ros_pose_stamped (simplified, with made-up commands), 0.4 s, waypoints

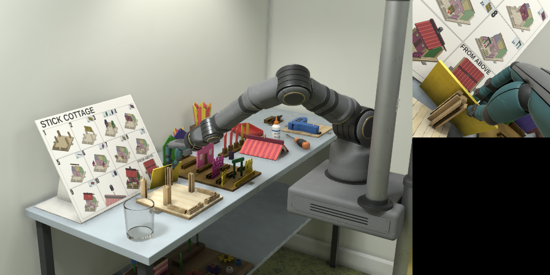R 588 180 65, 30 -3 -95, 95 -10 30, 0, tips 13 32 105, 18 45 106, 4 44 105. Base. Camera -380 1413 653, 53 -79 -30, -83 -56 0
pose: {position: {x: 0.5883, y: 0.1800, z: 0.0645}, orientation: {x: 0.735, y: 0.660, z: 0.102, w: 0.114}}
gripper: {position: 0.0000}
thumb: {thumb_x: 0.0131, thumb_y: 0.0320, thumb_z: 0.1046}
index: {index_x: 0.0182, index_y: 0.0450, index_z: 0.1059}
middle: {middle_x: 0.0038, middle_y: 0.0439, middle_z: 0.1054}
base: {forward: 0.0000, left: 0.0000, turn_left: 0.000}

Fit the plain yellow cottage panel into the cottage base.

pose: {position: {x: 0.5879, y: 0.1798, z: 0.0841}, orientation: {x: 0.735, y: 0.661, z: 0.102, w: 0.114}}
thumb: {thumb_x: 0.0130, thumb_y: 0.0382, thumb_z: 0.1022}
index: {index_x: 0.0177, index_y: 0.0388, index_z: 0.1030}
middle: {middle_x: 0.0036, middle_y: 0.0416, middle_z: 0.1043}
